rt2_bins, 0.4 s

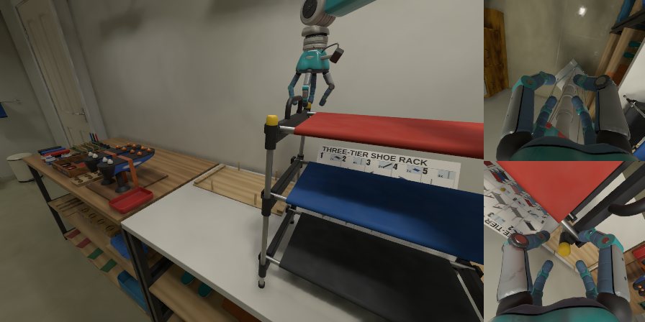R 574 -454 450, -1 -2 -100, 82 57 -1, 60, tips 0 -37 123, 36 0 123, 0 36 123, -36 0 123. L 331 270 504, 0 19 -98, 100 0 0, 40, tips 0 27 123, 27 0 123, 0 -27 123, -26 0 123. Base. Head -26 23. Camera 160 -40 497, 83 -40 -39, -43 -90 0

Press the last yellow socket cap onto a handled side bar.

0 125 145 175 128 128 128 115 128 128 128 128 128 128 128 128 128 128 128 128 128 128 128 128 128 128 173 128 128 128 128 128 128 128 128 128 128 128 128 128 128 128 128 128
